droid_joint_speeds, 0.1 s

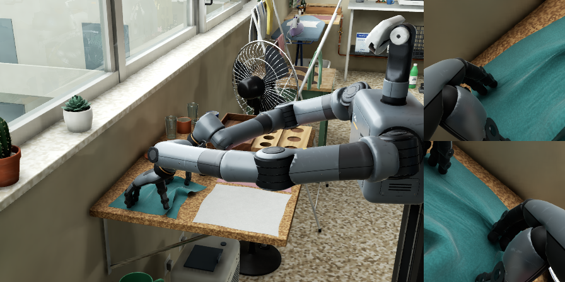R joints 49 48 -52 99 34 -73 67, 668 -154 17, 2 5 -100, 99 -15 1, 47, tips 17 12 124, 26 75 124, 6 76 124, -15 76 121. L joints 82 31 -80 50 -103 46 -152, 729 -4 16, 0 -4 -100, -97 25 -1, 91, tips 17 6 124, 29 -100 125, 6 -101 125, -17 -100 121. Torso joints 635. Base. Camera 448 1346 794, 6 -92 -39, -100 -7 0

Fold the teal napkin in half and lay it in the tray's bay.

[0.04, 0.04, 0.04, 0.08, 0.03, -0.10, -0.01, 0.49, -0.001, 0.027, -0.002, 0.000, 0.000, 0.000, 0.000, 0.000, 0.000, 0.000, 0.000, 0.000, 0.06, 0.06, 0.01, 0.09, 0.01, 0.06, 0.04, 0.04, 0.002, 0.010, 0.003, 0.000, 0.000, 0.000, 0.000, 0.000, 0.000, 0.000, 0.000, 0.000, 0.001, 0.000, 0.000, 0.00]
